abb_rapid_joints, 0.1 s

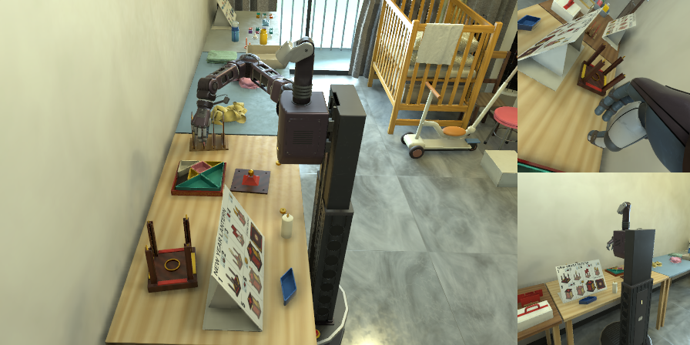R joints 98 63 -95 123 107 -55 -22, 403 -119 327, 1 0 -100, 22 98 0, 22, tips 13 22 105, 20 56 105, 5 56 105, -8 34 56, -18 33 50. Torso joints 732. Base. Camera 214 1329 1226, -1 -81 -59, -100 0 2
MoveAbsJ [98.3,62.8,-95.1,122.8,106.5,-54.7,-21.9], vmax, fine, tool0;
g_MoveTo 21.6;
Set_thumb [12.8,21.9,104.6];
Set_index [20.1,55.9,105.1];
Set_middle [5.0,56.3,105.4];
Set_ring [-8.4,33.7,55.7];
Set_little [-17.9,32.8,50.5];
Set_torso [732.3];
Set_base [0.0,0.0,0.0];

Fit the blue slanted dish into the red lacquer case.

MoveAbsJ [98.4,62.8,-95.2,122.9,106.4,-54.7,-21.7], vmax, fine, tool0;
Set_thumb [12.9,21.8,104.6];
Set_index [19.3,56.3,105.3];
Set_middle [5.6,55.8,104.9];
Set_ring [-8.4,33.8,56.1];
Set_little [-17.6,32.0,50.0];
Set_base [-7.5,2.7,3.2];
